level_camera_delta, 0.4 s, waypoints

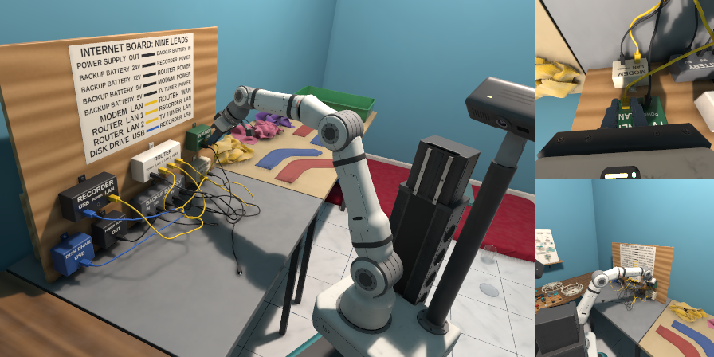R -152 509 1217, -52 83 23, -41 -1 -91, 21. Base. Camera 1457, 5 47 88, 100 -10 0

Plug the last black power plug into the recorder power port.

R508489495500499500500 B500500500
